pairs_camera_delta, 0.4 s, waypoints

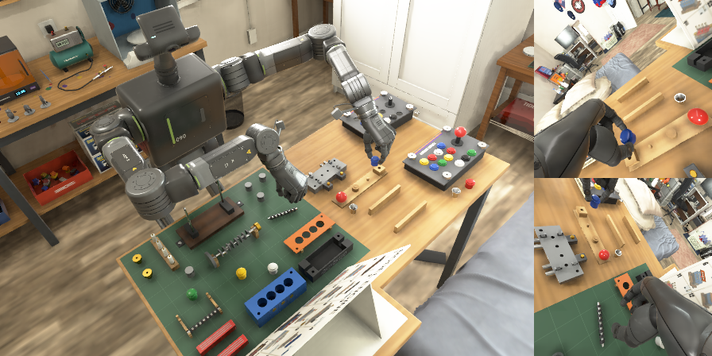R 65 52 1133, -13 64 76, 93 35 -14, 19, tips 14 23 124, 15 71 126, 6 43 74, -10 41 66, -22 39 60. L 333 -61 1196, 10 71 70, -63 -49 60, 12, tips 15 -28 124, 15 -65 126, 7 -45 65, -10 -41 57, -22 -41 52. Base. Camera 1735, -10 -70 -70

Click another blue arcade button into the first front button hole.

R: position x=+0 y=+0 z=+0 rotation rx=-0.1 ry=+0.0 rz=+0.0 grip=-1 thumb thumb_x=+0 thumb_y=+1 thumb_z=+0 index index_x=+0 index_y=-1 index_z=+1 middle middle_x=+0 middle_y=+0 middle_z=+0 ring ring_x=+0 ring_y=+0 ring_z=-1 little little_x=+0 little_y=+1 little_z=+0 | L: position x=+33 y=-108 z=+99 rotation rx=+0.3 ry=-0.1 rz=+0.1 grip=-12 thumb thumb_x=+1 thumb_y=-9 thumb_z=-2 index index_x=+2 index_y=+9 index_z=-2 middle middle_x=+0 middle_y=+0 middle_z=+0 ring ring_x=+0 ring_y=+0 ring_z=+0 little little_x=+0 little_y=+0 little_z=+0 | base forward=+0 left=+0 turn_left=+0.0
